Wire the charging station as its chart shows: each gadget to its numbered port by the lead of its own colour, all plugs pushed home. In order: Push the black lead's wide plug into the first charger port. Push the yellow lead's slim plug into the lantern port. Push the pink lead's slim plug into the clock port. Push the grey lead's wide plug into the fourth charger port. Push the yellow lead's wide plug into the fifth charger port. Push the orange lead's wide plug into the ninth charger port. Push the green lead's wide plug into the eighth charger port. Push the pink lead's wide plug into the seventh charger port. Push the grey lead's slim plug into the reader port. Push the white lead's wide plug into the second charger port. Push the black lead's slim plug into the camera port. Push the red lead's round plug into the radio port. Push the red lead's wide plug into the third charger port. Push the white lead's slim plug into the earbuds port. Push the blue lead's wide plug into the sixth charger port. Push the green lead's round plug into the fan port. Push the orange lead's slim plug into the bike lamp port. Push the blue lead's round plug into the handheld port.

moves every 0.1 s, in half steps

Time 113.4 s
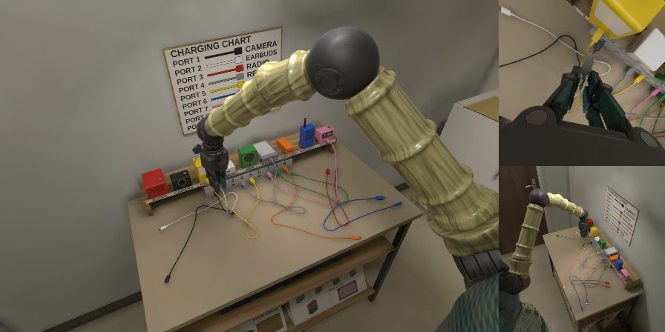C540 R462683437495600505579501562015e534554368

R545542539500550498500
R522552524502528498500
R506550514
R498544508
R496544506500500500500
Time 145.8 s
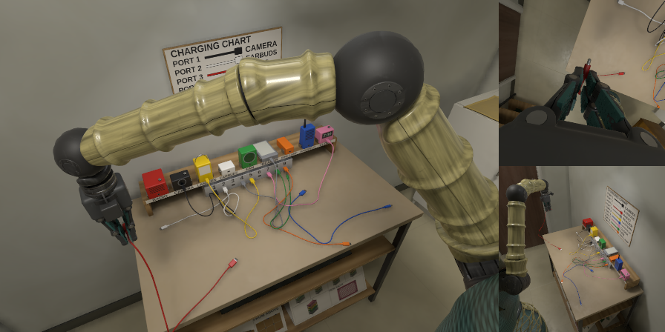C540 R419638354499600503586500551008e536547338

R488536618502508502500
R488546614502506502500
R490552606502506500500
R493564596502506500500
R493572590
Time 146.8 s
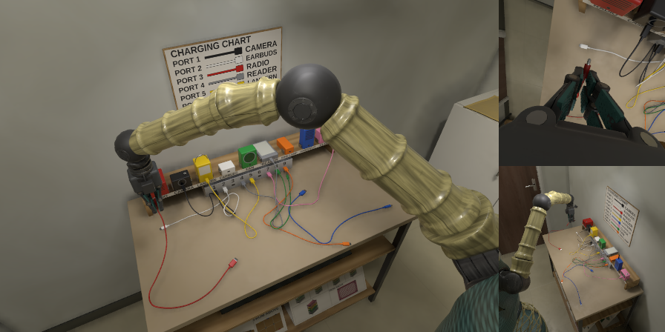C540 R414674406499600503590500543008e521568368

R493570576500504500500e475554546
R489560564
R487550550
R487536536502500502500
R490526528
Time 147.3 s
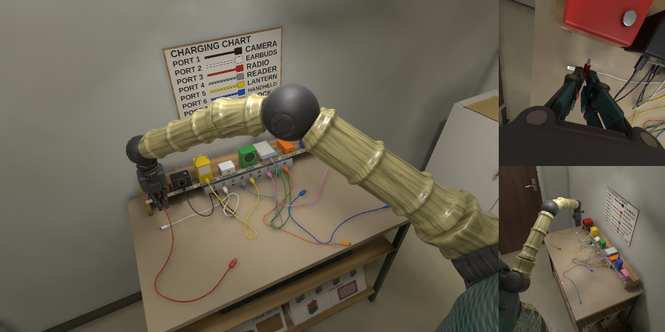C540 R411688420499600503591499541008e515581378

R492516518
R494510510
R498504504
hold
hold
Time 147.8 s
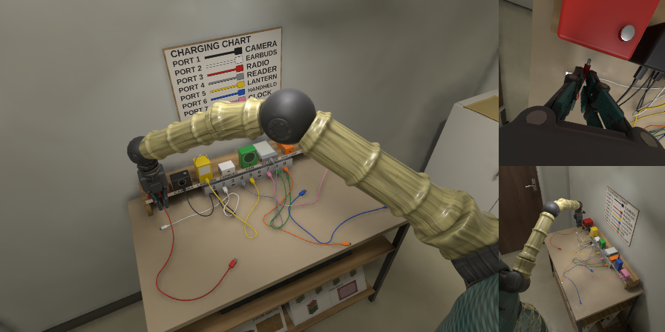C540 R410690423499600504591500541008e514584380

hold
R498500500
R494500502498500500500
R492500502496500498500
R490500504496500498500
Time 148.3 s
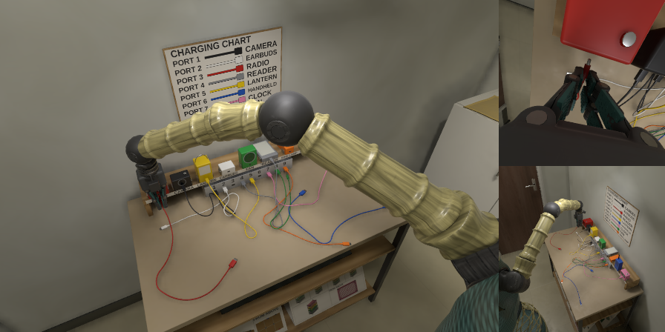C540 R409690423500600502591500541008e513586381

R490500504496500498500
R492500506
R494500508
R496500510
R496500510
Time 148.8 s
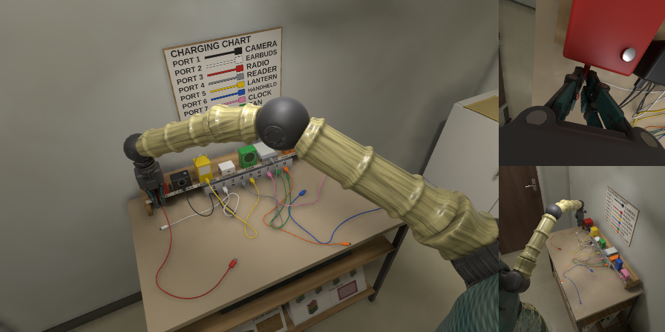C540 R407690425500600500591500541008e512590383

R496498510
R494500514
R492500518
R500500500500500502500
R500500500502500502500
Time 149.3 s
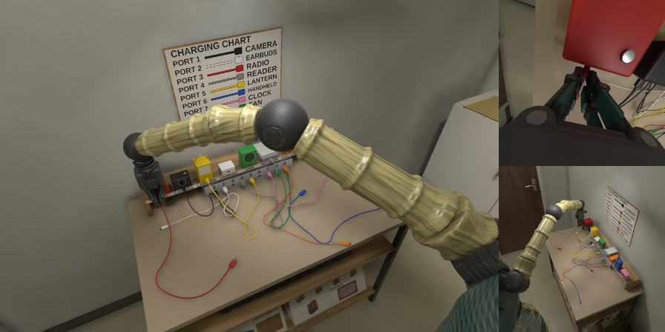C540 R407690425501600499591500541008e511592384

R500500500
hold
hold
hold
R502498500
R502498498
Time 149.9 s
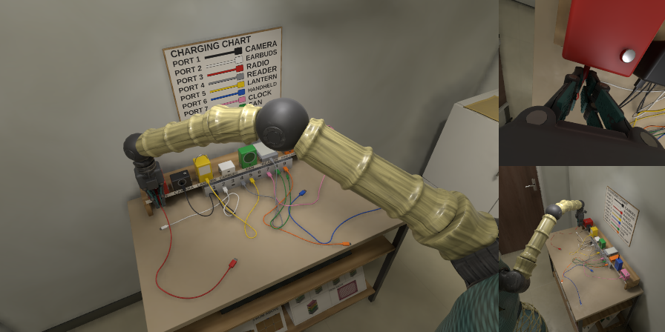C540 R407690425501600500591500541008e511591383

hold
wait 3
R500498500
R498498502500500502500
R498500504
R498500504
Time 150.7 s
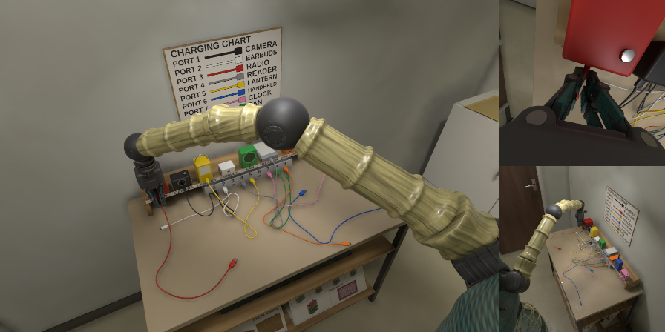C540 R407690425500600499591500541008e512591383

R498500504
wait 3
R498502504
R496500504
R498498504
hold
hold
R500500506
hold
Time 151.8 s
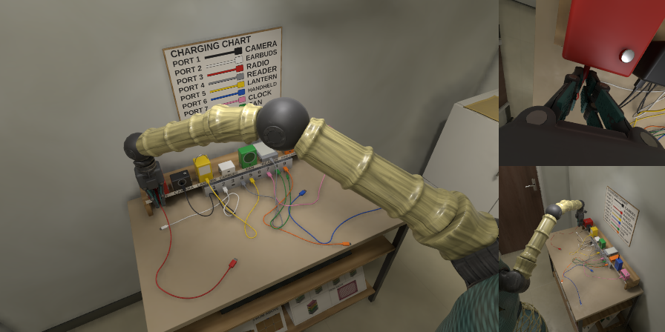C540 R407690425500600499591500541008e512591383

R502500504
R500502504
hold
R498502504
R498500504
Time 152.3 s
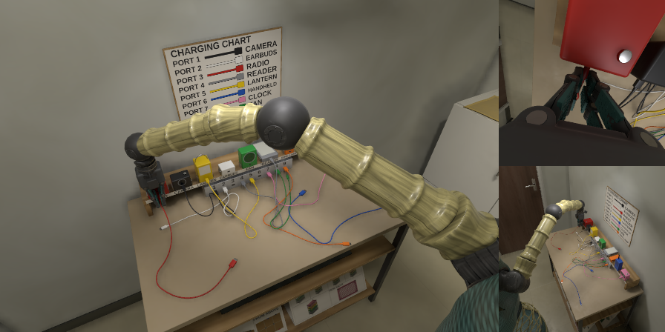C540 R407690426500600500591500541008e512591383

R498500506
R496500504502498500500
R498500502502498498500
R498500504
R498500504500500500500
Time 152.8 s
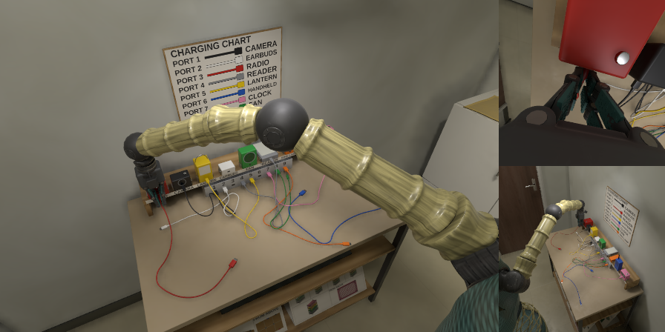C540 R407690426501600500591499541008e511591383

R498500506500502500500
R496500506
hold
R498498508500500500500
hold
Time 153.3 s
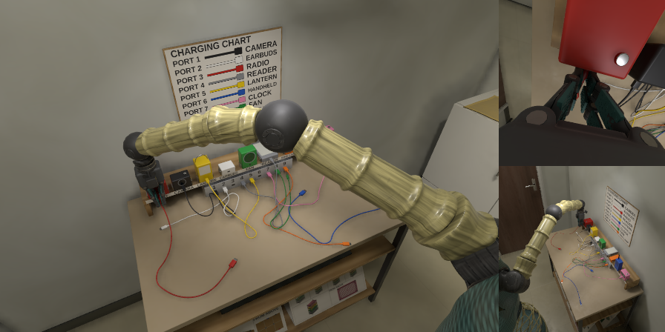C540 R407690426502600499592498540008e511593384

R496500508500502500500
R496500508
R496500510500500500500
R498500510500500500500
R498500508500500498500
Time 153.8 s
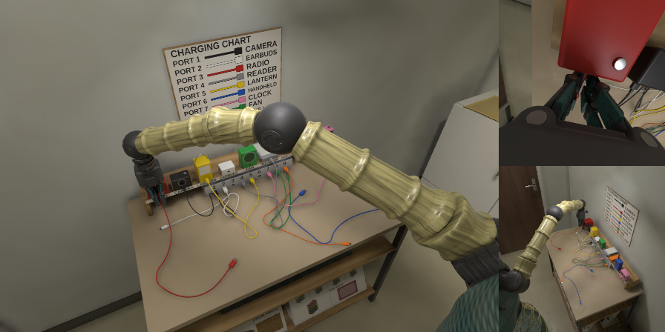C540 R407690427503600498592498539008e510594385

R498500506500500498500
R498500508
R498500508498500500500
R498500508
R498500508
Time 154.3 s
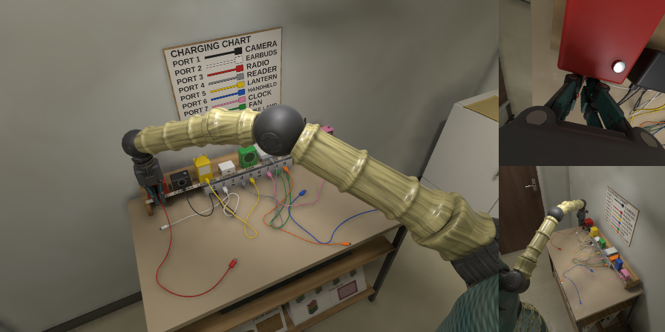C540 R406690428505600496592497540008e510596386

hold
R500500500500500500500
hold
hold
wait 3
R500500502500500502500
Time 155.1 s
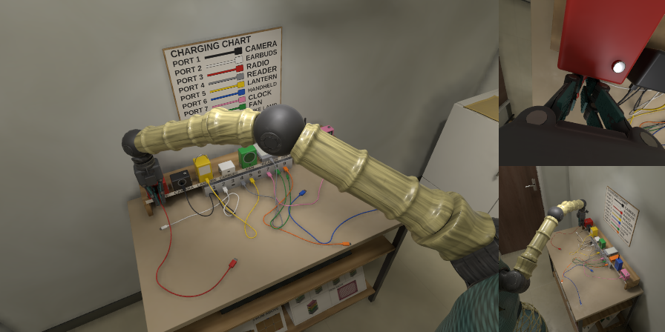C540 R407690428505600496592497540008e510596386

R498500506498500504500
R496500508
R496500510500500502500
R498502500500500500500
hold
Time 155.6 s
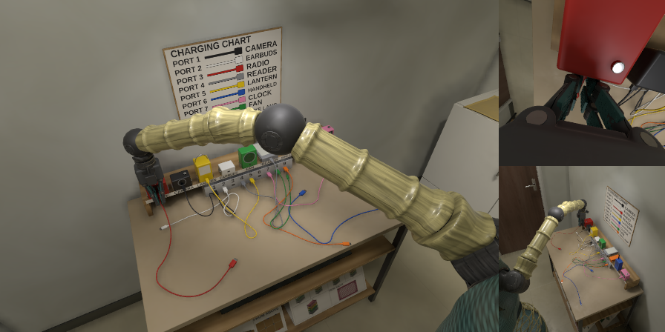C540 R406690428503600494592499539008e510596387

hold
hold
hold
hold
R500502500502500502500
R502502498
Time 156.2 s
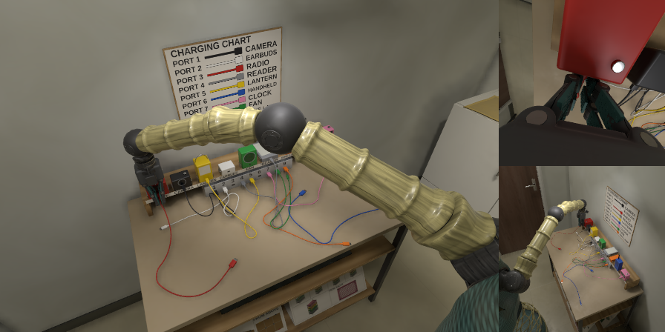C540 R407690428502600496592500539008e511595386

hold
hold
R500500498498500500521
R502498496
R504482492
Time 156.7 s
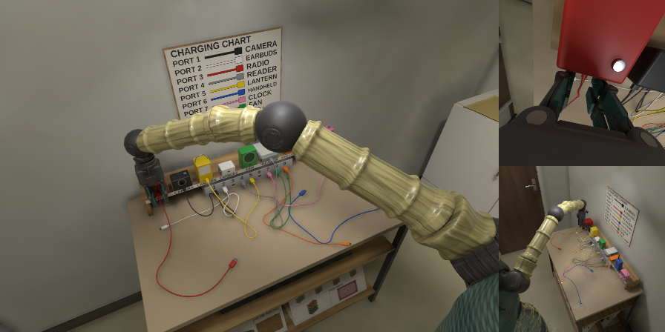C540 R407690427502600495592500539030e511594386

R512464484500504500500
R537460461502516500500
R565468437504528502500
R583480419504536502500
R591490413504540500500
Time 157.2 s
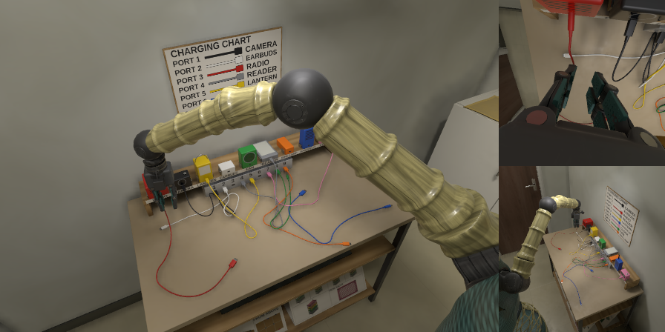C540 R422682413500600497598501518030e520573377

R593498413504542498500
R593498413504542498500
R593496411504540498500
R593496411504540498500
R593498411504542496500
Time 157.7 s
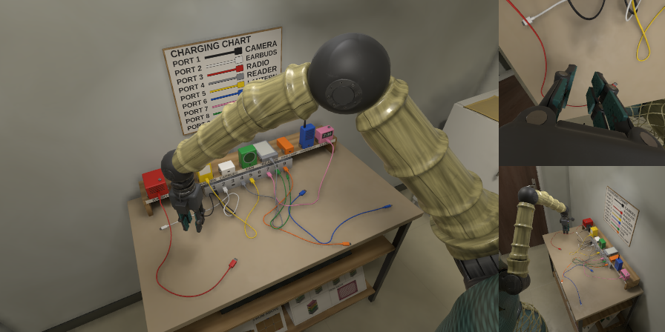C540 R447682390499600502598501480030e532551353

R591500411504542496500
R589504413504540496500
R583510421502536496500
R561532443502528496500e511492444
R534552466500516498500e488510476
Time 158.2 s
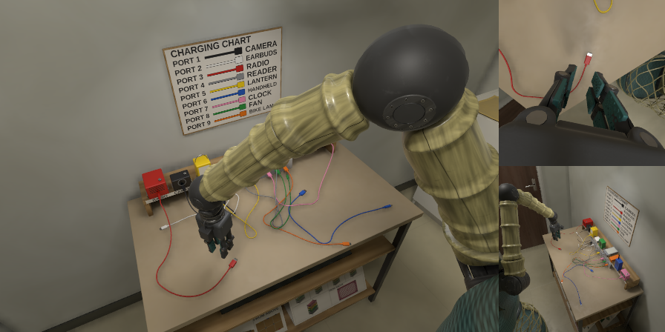C540 R468687371502600505587501450030e541543328

R512562484500506498500e472522498
R502556494e470524510
R500550498e470524514
R500550498e470526514
R500548500e472524514
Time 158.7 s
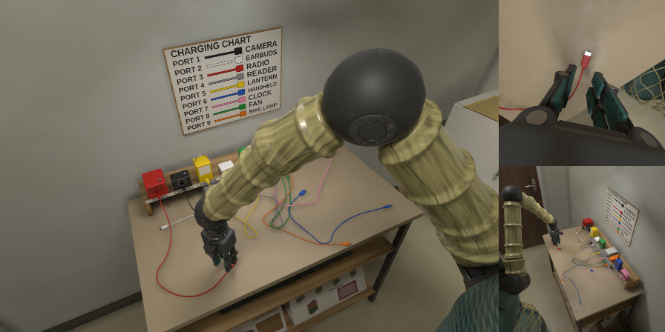C540 R469702370503600505586500449030e533549329

R500542500e476522512
R500528500e484516508
R500518498e490510506
R500508498e494504504
R500502500e498500502
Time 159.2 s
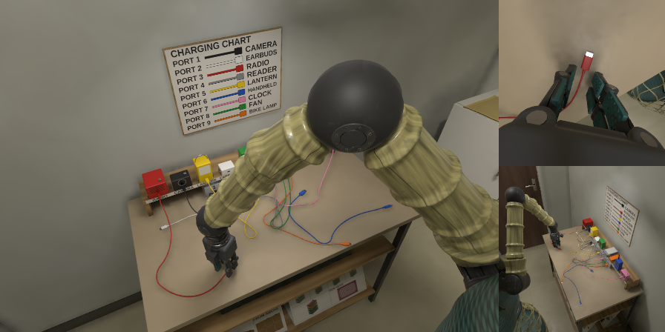C540 R469708370503600505586500449030e529553331

hold
hold
R500508500500502500492
R500518500
R500524500500502498500
R500522500
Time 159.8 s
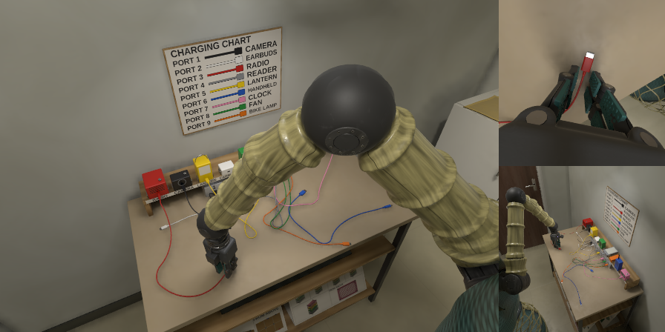C540 R469711370503600505586500448022e526555332

R500514498
R502510498
R502506500
hold
hold
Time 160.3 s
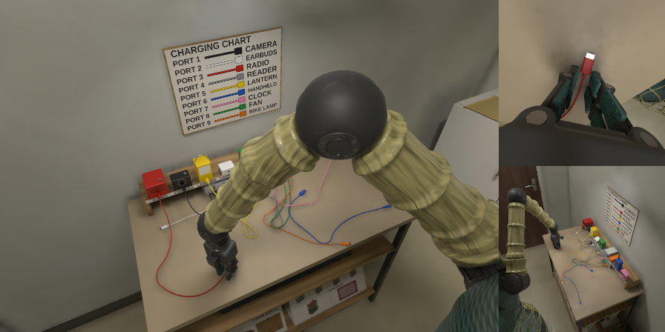C540 R469713370504600505586499448022e525556332

hold
R500502500
R498504500
R498504498502500502500
R500500500500500500500
hold
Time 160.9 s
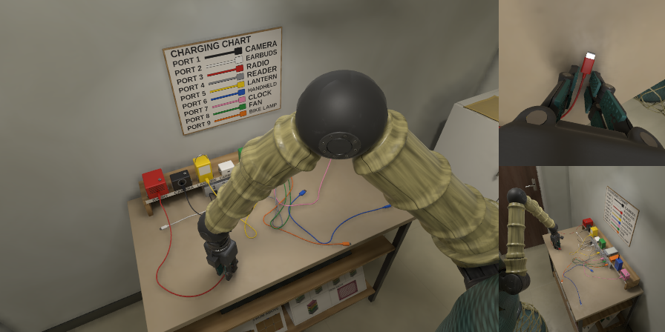C540 R469713370503600505585500448022e525556332

R500500500
hold
hold
hold
R500500500502500502478
